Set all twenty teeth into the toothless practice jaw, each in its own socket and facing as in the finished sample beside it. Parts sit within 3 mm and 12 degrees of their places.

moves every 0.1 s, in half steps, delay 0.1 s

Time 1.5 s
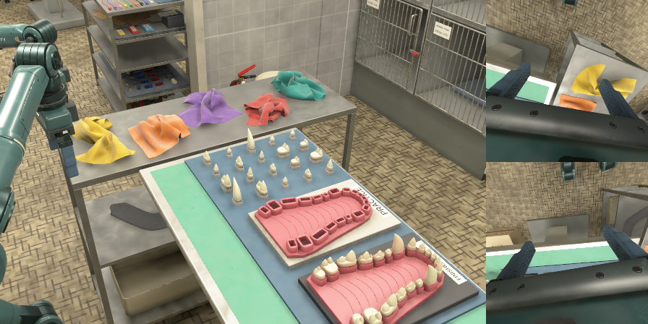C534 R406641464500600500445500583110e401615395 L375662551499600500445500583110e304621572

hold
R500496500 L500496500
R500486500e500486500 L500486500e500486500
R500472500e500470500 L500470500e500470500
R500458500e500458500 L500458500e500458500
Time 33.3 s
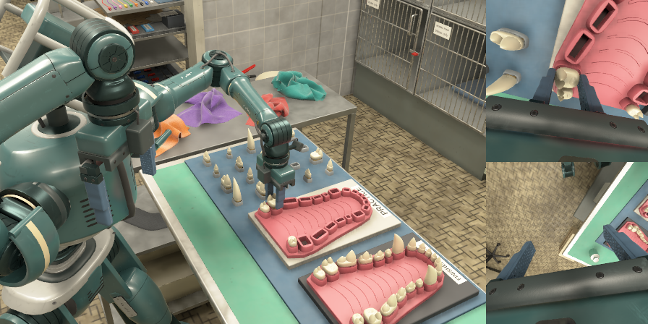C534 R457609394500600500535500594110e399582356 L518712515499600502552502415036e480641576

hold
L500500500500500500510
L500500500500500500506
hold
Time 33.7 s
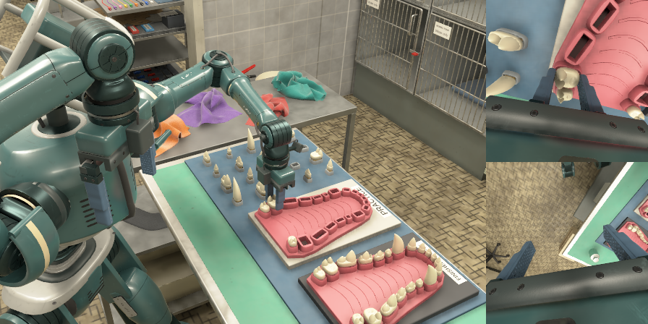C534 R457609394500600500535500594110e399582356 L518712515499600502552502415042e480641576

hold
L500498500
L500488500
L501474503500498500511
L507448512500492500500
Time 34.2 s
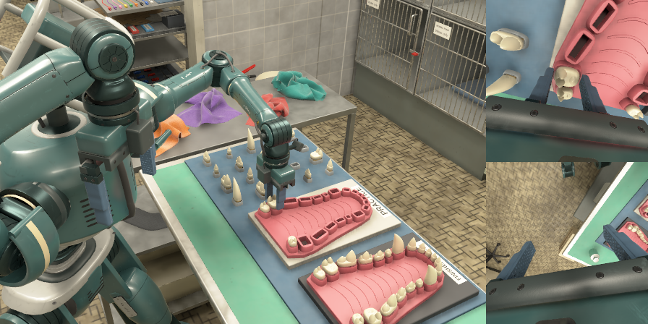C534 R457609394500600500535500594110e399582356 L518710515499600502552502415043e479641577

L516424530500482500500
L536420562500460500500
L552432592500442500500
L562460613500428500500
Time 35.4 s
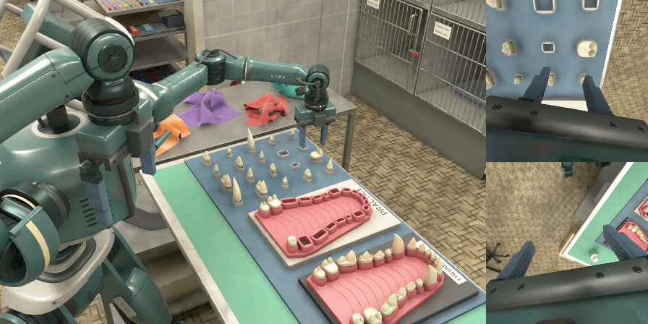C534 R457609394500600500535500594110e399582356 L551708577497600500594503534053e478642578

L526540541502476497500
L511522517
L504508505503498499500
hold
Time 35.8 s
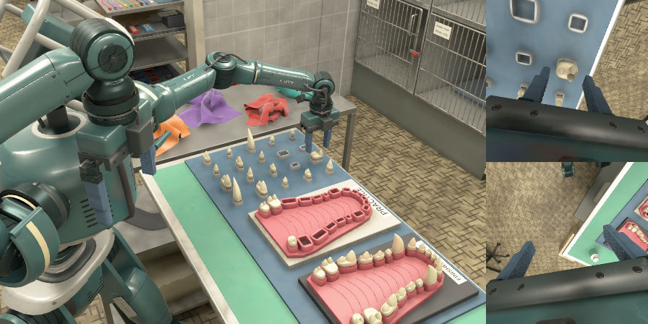C534 R457609394500600500535500594110e399582357 L554713582498600501590501544053e482642575

hold
L501512498
L499524497
L499530497
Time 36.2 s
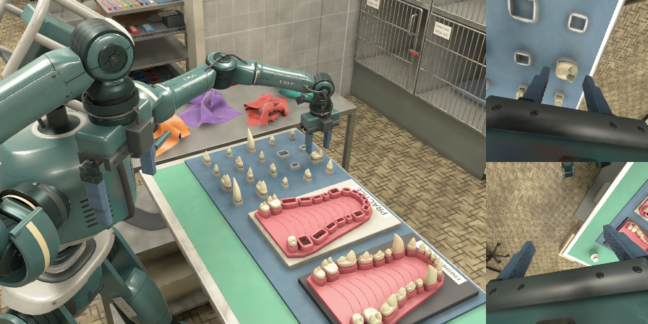C534 R457609394500600500535500594110e399582357 L554715582498600501590501544053e482643575

L498526499498500499500
L500516500
L500508500500500500460
L501502498500500500460
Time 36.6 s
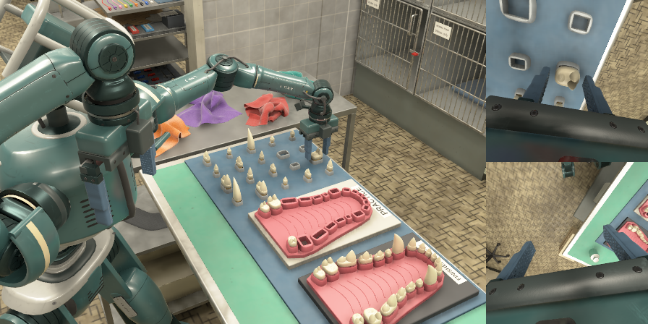C534 R457609394500600500535500594110e399582357 L554719582499600500590501544050e483644574

L500502500500500500460
L499500502500500500460
hold
L500500500
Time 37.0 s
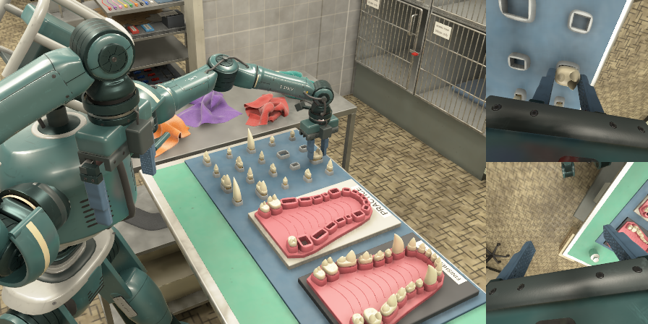C534 R457609394500600500535500594110e399582357 L554719582499600501590501544036e483644574

L500498500
L500488500
L500472500
L499444494500502500500
L497424486500508500500
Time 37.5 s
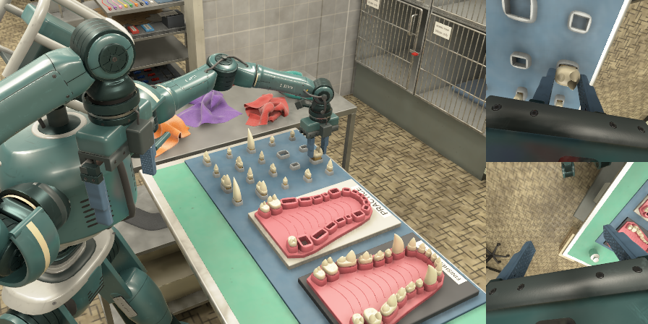C534 R457609394500600500535500594110e399582357 L554715582499600501590501544036e481642575

L492428454500522500500
L484448420500538500500
L477472386499552502500
L473490367499562502500
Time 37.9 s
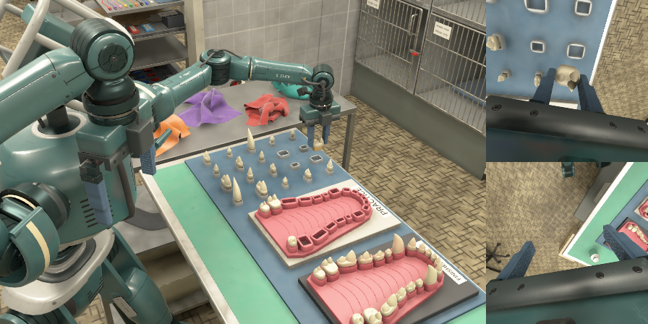C534 R457609394500600500535500594110e399582357 L552702570499600501597500526036e478641578

L473500357500566500500e512492489
L471502356500568500500e524488482
L471500356499566502500
L471502356499566502500
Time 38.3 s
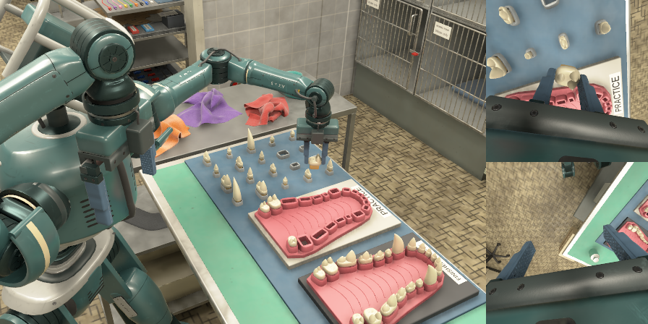C534 R457609394500600500535500594110e399582357 L546701540499600502598501478036e482639575

L473502357499566502500
L473500357499568502500
L473500357499566502500e559480436
L473502360500566500500
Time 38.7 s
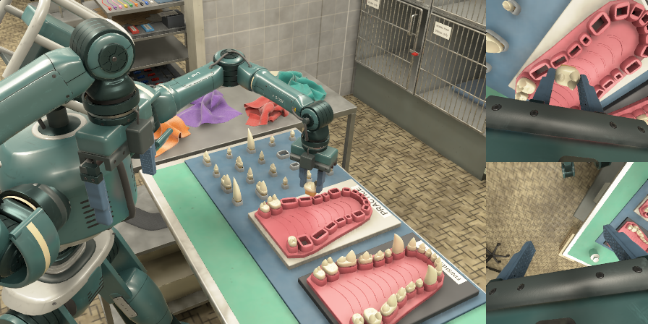C534 R457609394500600500535500594110e399582357 L540702510499600502576502435036e494636563

L475506368500562500500
L478514382497554501500
L485522418497538501500
L491526456498520499500
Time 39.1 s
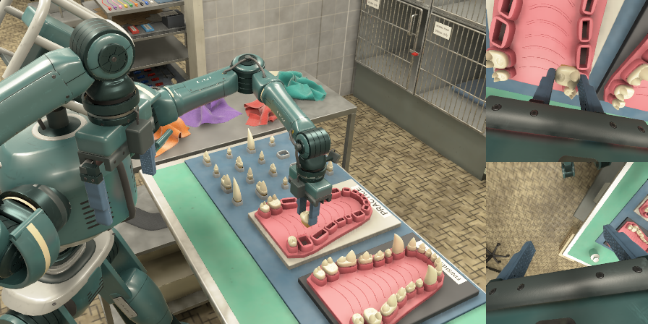C534 R457609394500600500535500594110e399583357 L536704484499600502542502409036e504635548

L497518483498508499500
L499506497500502500500
hold
hold
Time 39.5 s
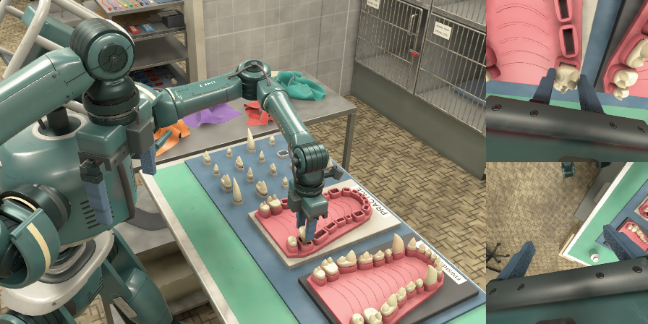C534 R457609394500600500535500594110e399583357 L535707480499600501536502407036e505636547

L500504500
L499508502499498502500
L497516501
L500520500
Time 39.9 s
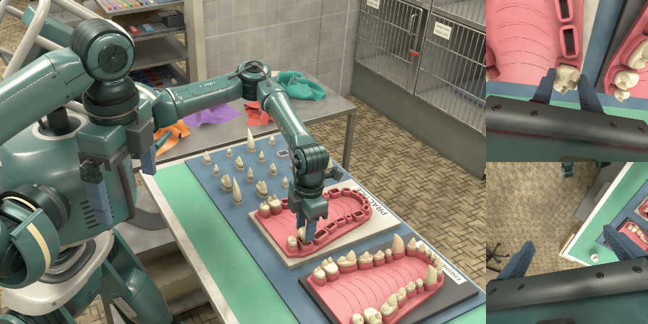C534 R457609394500600500535500594110e399583357 L535708480499600501537501407036e505637547

L500522500
L500520500
hold
hold
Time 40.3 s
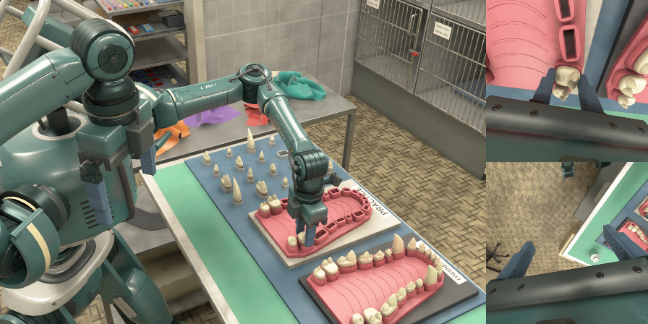C534 R457609394500600500535500594110e399583357 L534712480498600501537502407036e505639546

L500500500
hold
L502500501500500500510
L502500501500500500507
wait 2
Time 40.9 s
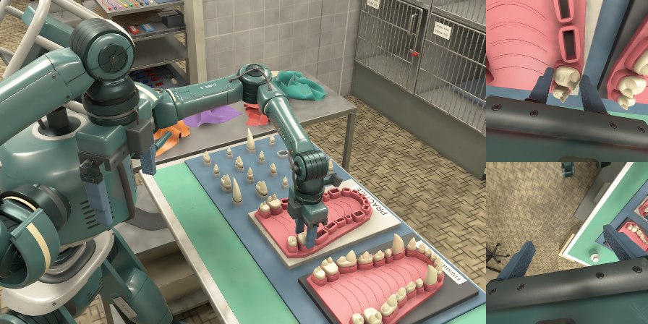C534 R457609394500600500535500594110e399583357 L535712480499600501537501407043e505639546

L498498499
L498490499
L499476502
L497454505500504500500
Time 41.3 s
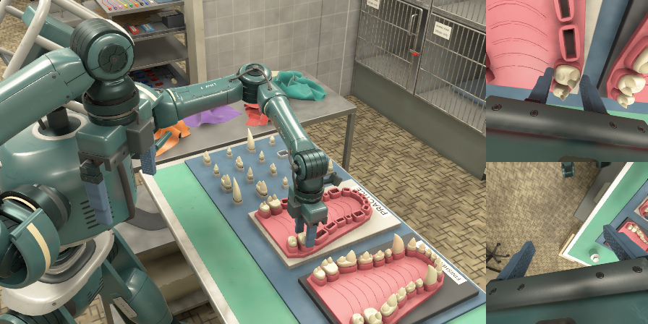C534 R457609394500600500535500594110e399583357 L534710480499600501537501407043e505638547

L490438515500510500500e487470520
L470450538500526500500
L451472566500542500500
L433490590500556500500
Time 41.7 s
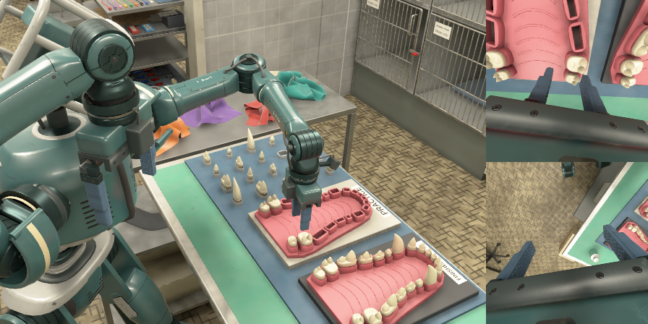C534 R457609394500600500535500594110e399582357 L529700488499600501520501402043e500634556

L424496603500566500494
L418500609500570500500
L417500611500570500500
L417500611500570500500
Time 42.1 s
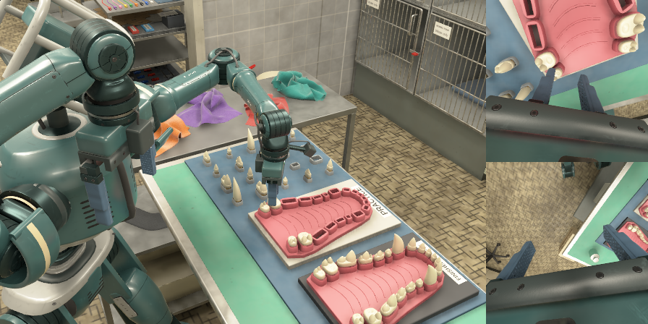C534 R457609394500600500535500594110e399582357 L512699510499600501472500404037e479640577

L417502611502570501500
L417510611502570501500
L420522610502570501500e328552539
L426546604502566501500e333544516
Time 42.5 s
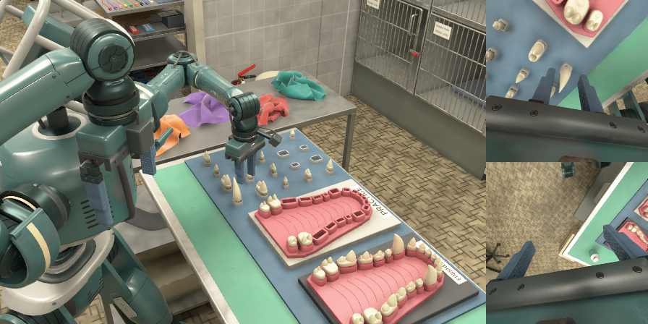C534 R457609394500600500535500594110e399582357 L495701533499600501428500430037e446649589

L436564589502558501500e354528499
L455556564502538501500
L475536534502522501500
L491518513
